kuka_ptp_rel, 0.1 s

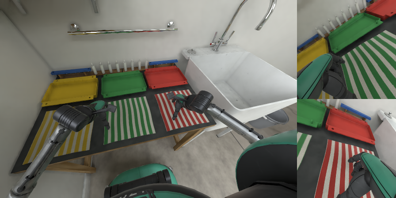R joints -4 52 -8 136 22 -78 66, 410 -248 33, 0 18 -98, 92 -38 -7, 72, tips 15 -12 123, 15 106 124, 7 44 74, -10 40 66, -22 39 59. L joints 15 30 -30 132 11 -85 46, 432 99 50, -1 -14 -99, -100 0 0, 72, tips 16 12 123, 15 -106 124, 7 -44 74, -10 -40 66, -22 -39 60. Torso joints 200. Base. Head -14 42. Camera 157 -20 500, 59 -18 -79, -24 -97 4

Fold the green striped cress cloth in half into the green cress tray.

R: PTP_REL {A1 2.52, A2 -4.20, A3 -2.25, A4 -0.39, A5 -1.76, A6 -1.75, A7 -3.87}
L: PTP_REL {A1 -0.07, A2 0.01, A3 -0.02, A4 -0.08, A5 -0.03, A6 0.12, A7 0.00}
L: GRIP(72.0)
